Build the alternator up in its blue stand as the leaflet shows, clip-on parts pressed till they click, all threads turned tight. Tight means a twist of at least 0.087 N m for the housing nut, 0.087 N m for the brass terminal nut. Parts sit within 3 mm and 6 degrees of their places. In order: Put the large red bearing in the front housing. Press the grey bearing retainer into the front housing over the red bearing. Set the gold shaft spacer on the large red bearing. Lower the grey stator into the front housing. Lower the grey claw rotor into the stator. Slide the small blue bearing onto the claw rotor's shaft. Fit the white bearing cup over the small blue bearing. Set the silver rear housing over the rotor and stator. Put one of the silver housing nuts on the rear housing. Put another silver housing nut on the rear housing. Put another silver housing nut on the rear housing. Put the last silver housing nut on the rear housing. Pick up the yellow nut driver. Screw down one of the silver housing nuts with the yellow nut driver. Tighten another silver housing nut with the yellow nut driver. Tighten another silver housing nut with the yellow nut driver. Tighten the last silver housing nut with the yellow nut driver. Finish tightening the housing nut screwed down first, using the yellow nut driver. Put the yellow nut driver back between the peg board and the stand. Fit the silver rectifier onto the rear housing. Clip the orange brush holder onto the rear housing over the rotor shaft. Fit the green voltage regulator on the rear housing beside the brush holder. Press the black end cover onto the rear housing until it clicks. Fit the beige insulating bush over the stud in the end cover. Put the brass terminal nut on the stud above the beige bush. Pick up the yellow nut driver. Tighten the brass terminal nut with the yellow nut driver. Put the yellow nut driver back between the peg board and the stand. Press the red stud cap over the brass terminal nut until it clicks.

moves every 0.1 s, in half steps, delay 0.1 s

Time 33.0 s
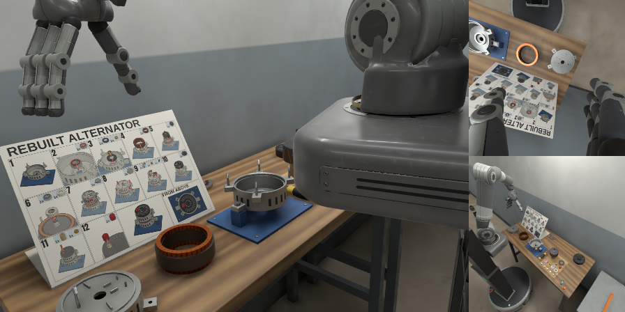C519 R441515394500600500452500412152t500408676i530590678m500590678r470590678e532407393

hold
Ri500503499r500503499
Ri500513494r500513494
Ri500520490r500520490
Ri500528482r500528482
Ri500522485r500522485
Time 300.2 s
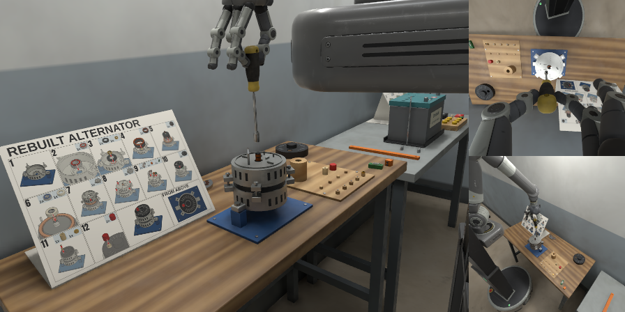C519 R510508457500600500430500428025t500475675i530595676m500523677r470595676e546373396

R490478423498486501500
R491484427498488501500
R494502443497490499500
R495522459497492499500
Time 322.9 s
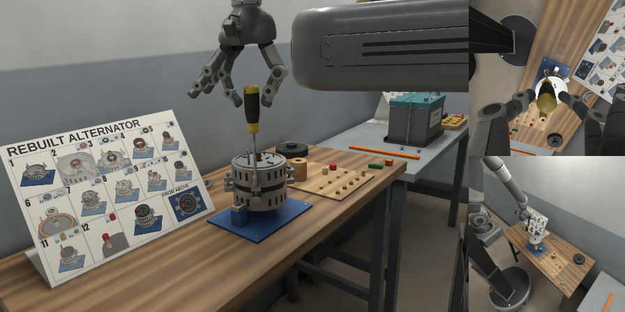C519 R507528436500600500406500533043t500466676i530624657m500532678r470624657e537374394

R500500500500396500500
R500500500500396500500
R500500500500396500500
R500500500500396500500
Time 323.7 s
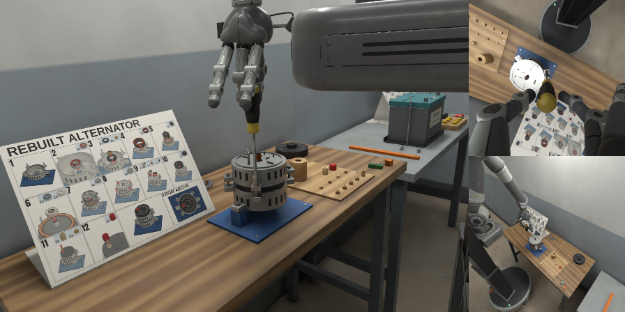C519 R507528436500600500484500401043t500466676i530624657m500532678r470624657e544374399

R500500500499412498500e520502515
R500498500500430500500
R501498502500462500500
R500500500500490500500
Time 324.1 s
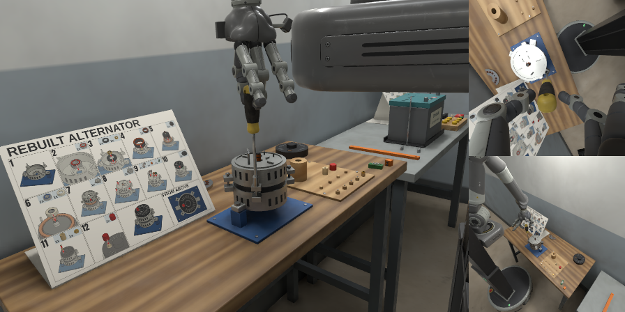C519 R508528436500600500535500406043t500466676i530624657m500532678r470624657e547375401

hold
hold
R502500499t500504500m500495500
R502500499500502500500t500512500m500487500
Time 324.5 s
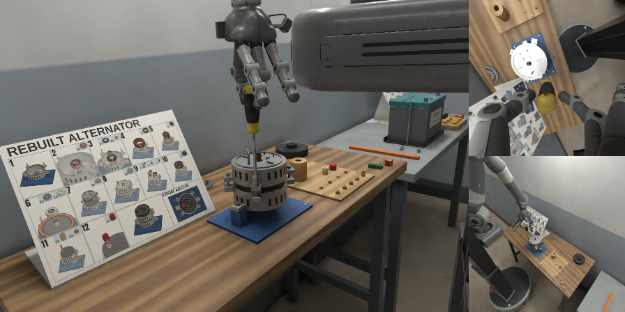C519 R507528436500600500537500407043t500466676i530624657m500532678r470624657e547375401

R500500500500506500500t500508498i500499501m500488497r500498502
R500500500500510500500t500502500i500500499m500497500r500501500
R500500500500532500500t500506498i500499500m500489496r500499501
R500500500500558500500t500519493i500497502m500471488r500496503
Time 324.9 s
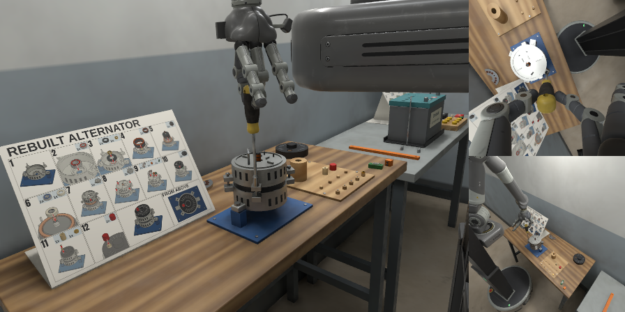C519 R508528436500600500529500404030t500472676i530623659m500525678r470625657e547375401

R499498498500580500500t500531487i500496503m500455476r500492506
R500498500500596500500t500533485i500495504m500453473r500492507
R500498500500602500500i500495504r500494504
R500498500500602500500i500496503r500496503
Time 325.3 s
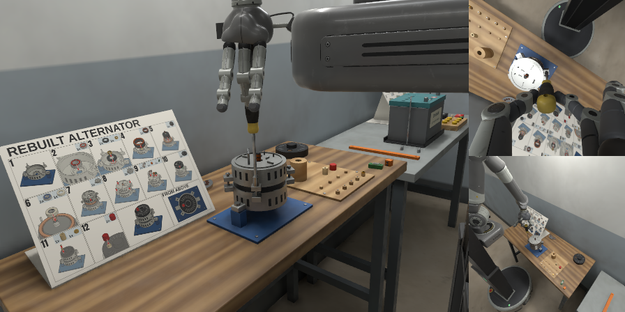C519 R508528436500600500464500407025t500474675i530612667m500523677r470613667e544375399

R500498500500600500500i500497502r500496503
R500498500500600500500r500494504
R500498500500602500500i500498501r500497502
R500500500500602500500
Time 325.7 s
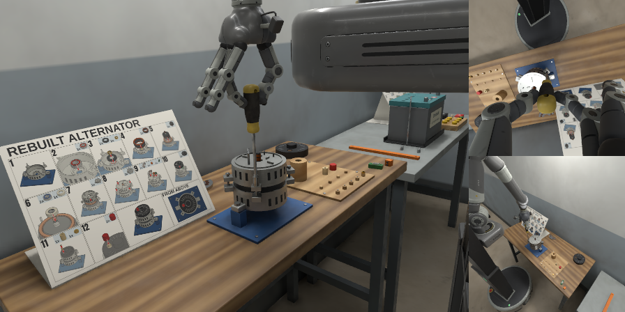C519 R507528436500600500408500460025t500474675i530609670m500523677r470608671e541374397

R502500499500600500500i500497501r500499500
R502498499500600500500i500496502
R500498500499602498500i500495503r500498501
R500498500499602498500i500493504r500495503
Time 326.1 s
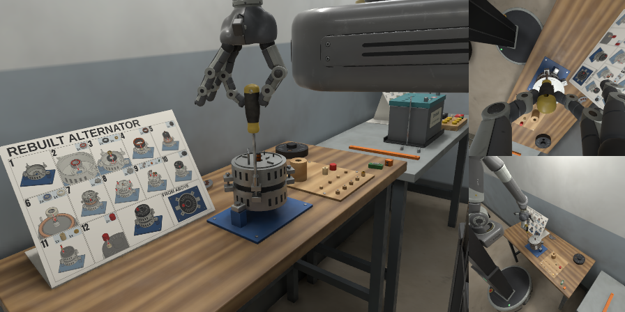C519 R508528436499600500407500538025t500474675i530605672m500523677r470605671e539374395

R499500498500602500500
R499500498500602500500
R500498500499600498500
R500498500499600498500
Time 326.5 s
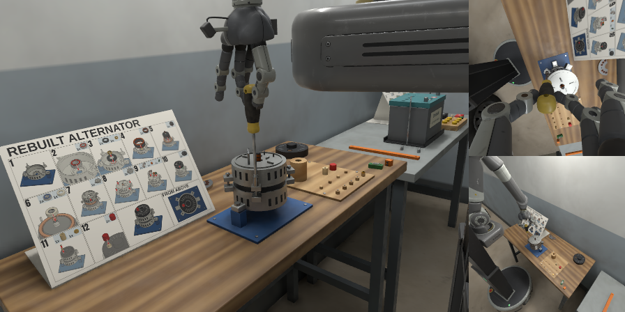C519 R507528436500600500463500593025t500474675i530599675m500523677r470601674e536374393

R500500500500602500500
R501500497500602500500
R501498497500602500500
R500498500500600500500
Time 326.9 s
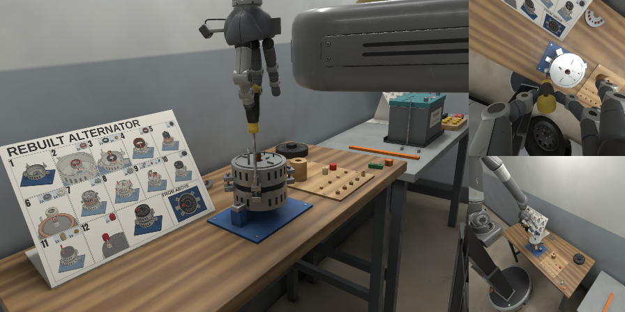C519 R508528436500600500550500587025t500474675i530599675m500523677r470601674e532374390

R500500500500600500500
R500500500500602500500
R500498500500602500500
R498498501500602500500
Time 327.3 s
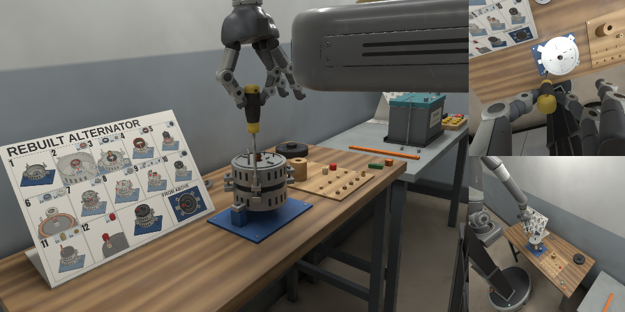C519 R508528436500600500594500535025t500474675i530599675m500523677r470601674e530375389

R498500501500602500500
R500500500500602500500
R500498500500600500500
R500498500500598500500
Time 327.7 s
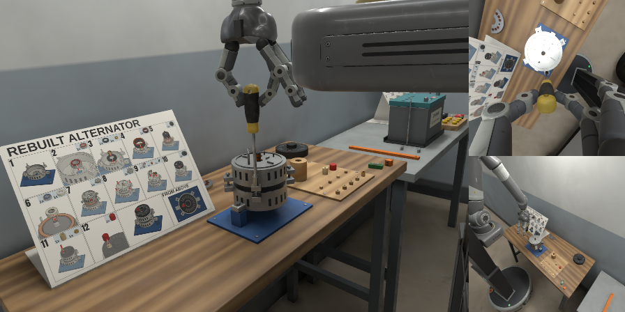C519 R508528436500600500590500457025t500474675i530599675m500523677r470601674e526375386

R500500500500586500500
R500500500500568500500
R500498500500538500500e497500497
hold
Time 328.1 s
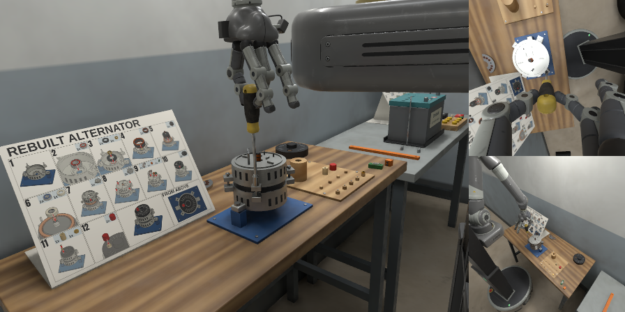C519 R507528436500600500550500414025t500474675i530599675m500523677r470601674e521376383

hold
hold
hold
hold
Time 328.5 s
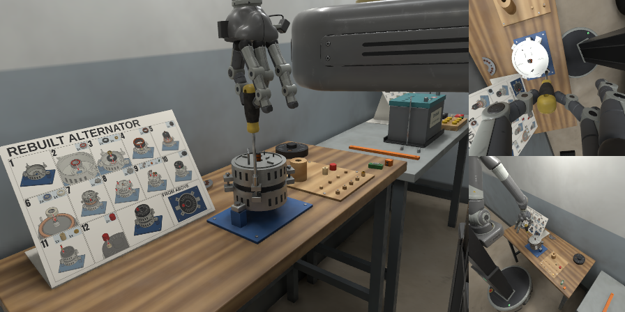C519 R508528436500600500549500413025t500474675i530599675m500523677r470601674e522376383

R500500500500524500500
R500500500500542500500
R500500500502530499500
hold
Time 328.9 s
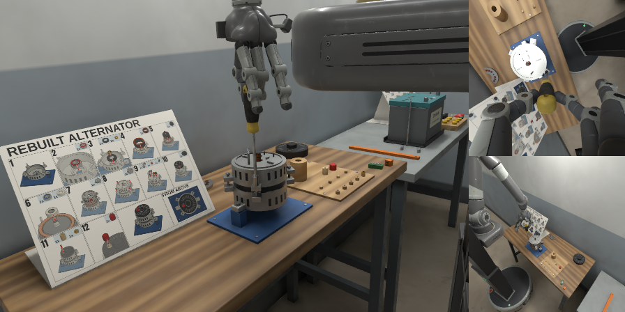C519 R507528436500600500532500405025t500474675i530599675m500523677r470601674e520377382

hold
hold
R500500500500498500500t500524490i500499500m500463482e492502494
R500500500500496500500t500509498m500486496e489504493
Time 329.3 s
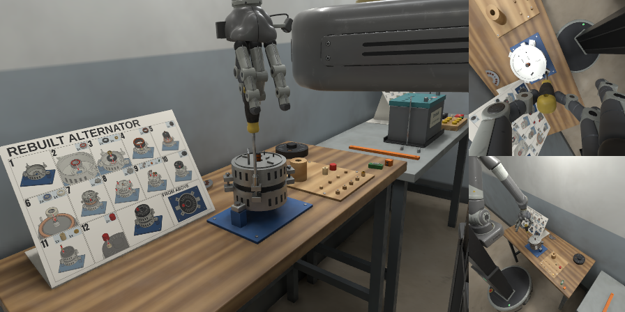C519 R508528436500600500530500405025t500474675i530599675m500523677r470601674e520377382

R498500501500496500500t500499500i500501500m500501500e492502494
R500498500500490500500t500498500i500501500m500502500e496500495
R500498500500466500500t500497500m500503500
R500500500500440500500t500496499m500503499
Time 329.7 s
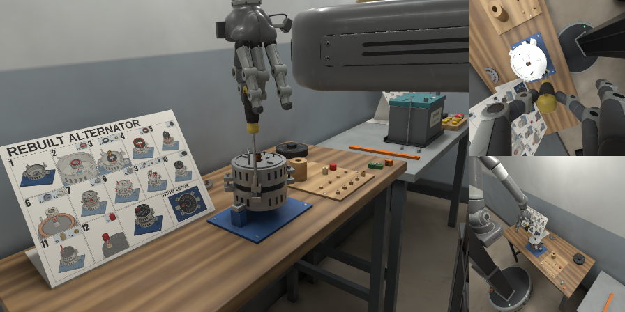C519 R508528436500600500538500408030t500472676i530599675m500526678r470601674e518377380

R500500500500416500500t500493500i500512492m500506500r500511493
R502500499500400500500t500495500i500514491r500514491
R500500500500396500500i500516490r500514491
R500500500498394501500i500515489r500512491
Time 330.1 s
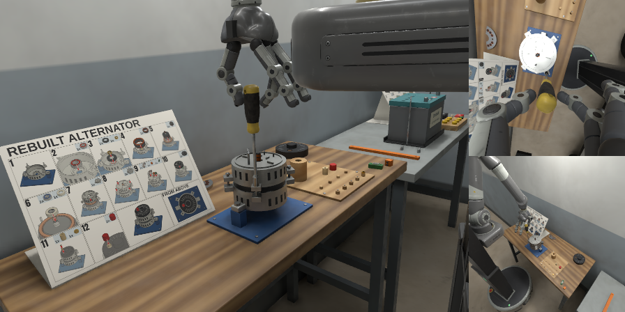C519 R508528436501600500592500462041t500466675i530612667m500531678r470613666e524376384

R500500500498394501500i500512491r500509492
R500498500501396502500i500506495
R500498500501396502500i500505496r500505496
R502500499500394500500i500504496
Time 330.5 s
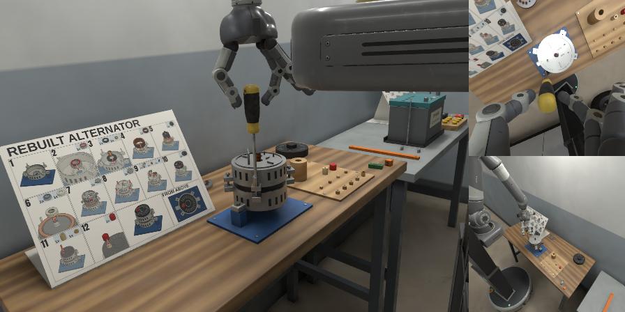C519 R507528436500600500594500533042t500466675i530621660m500532678r470618663e528375387

R500500500500394500500
R500500500500394500500i500503497r500505496
R500500500500394500500i500503497
R500500500497394499500
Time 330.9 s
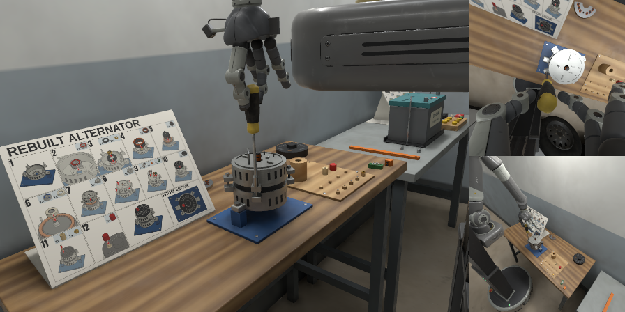C519 R507528436500600501529499596042t500466675i530621660m500532678r470623658e532374390

R500500500499396498500
R500500500500396500500i500503497
R502500499498394501500
R501500502498394501500
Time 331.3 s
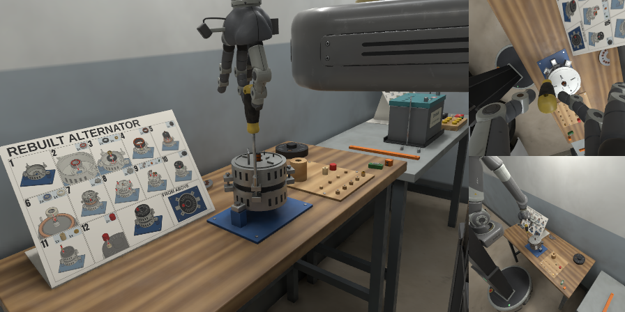C519 R507528435500600500459500591042t500466675i530620661m500532678r470624657e534374392

R501500502500394500500i500503497
R500500500500394500500
R499500498500396500500i500503497
R500500500500396500500i500503497
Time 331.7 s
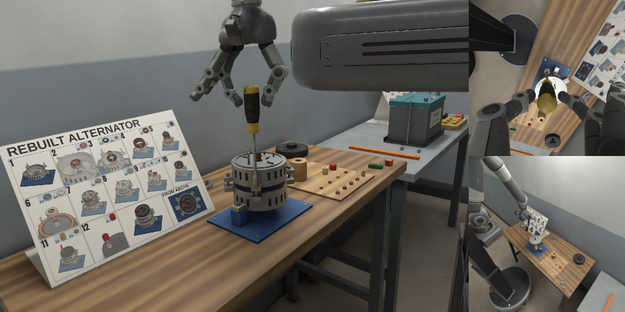C519 R507528436500600500405500531042t500466675i530618662m500532678r470624657e537374394

R501500502500394500500i500503497
R500500500500394500500i500503497
R500500500500394500500
R500500500500394500500i500505496
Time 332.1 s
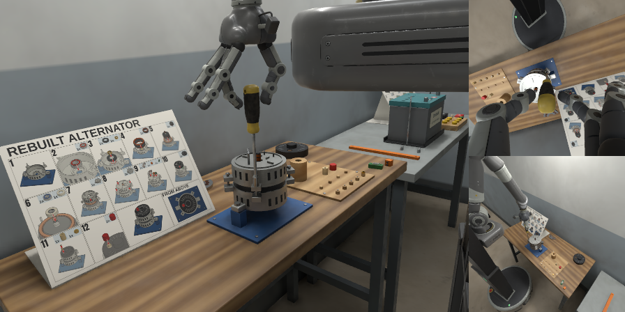C519 R507528436500600500419500441042t500466675i530616665m500532678r470624657e541374396

R500500500500394500500i500506495
R500500500500396500500
R500500500500396500500i500505496
R500500500500396500500i500505496
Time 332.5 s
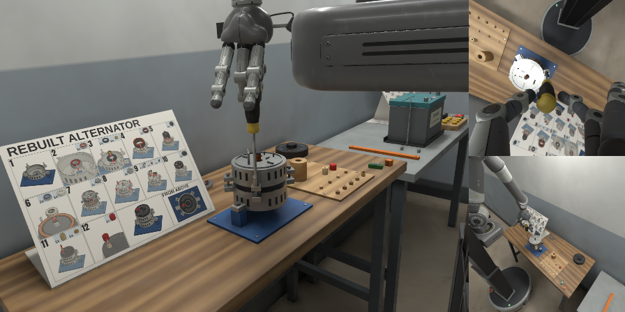C519 R507528436500600500478500402042t500466675i530619662m500532678r470624657e543374398

R500500500500410500500i500505496
R500498500500430500500i500503497
R500498500500462500500
R500500500500488500500
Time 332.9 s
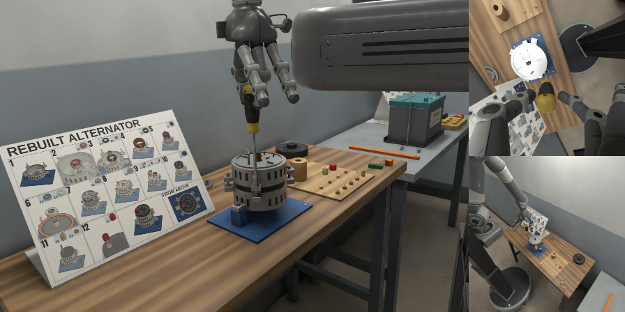C519 R507528436500600500540500408042t500466675i530623658m500532678r470624657e546374400

hold
hold
R500500500500502500500t500503500m500496500
R500500500500504500500t500511500m500488500
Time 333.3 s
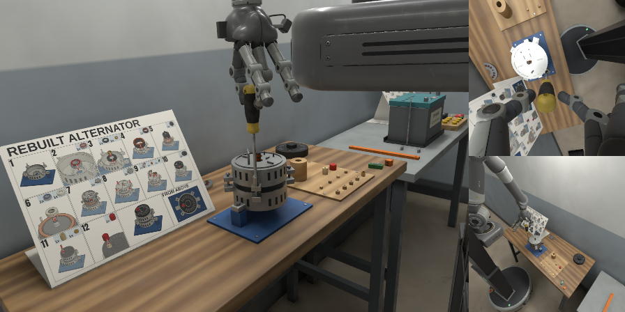C519 R507528436500600500541500409042t500466675i530624657m500532678r470624657e546375400

R501500502500506500500
R501500502500510500500t500502500m500496499
R500500500500532500500t500511496i500496504m500481492r500497503
R500500500500558500500t500523490i500493506m500463481r500493506
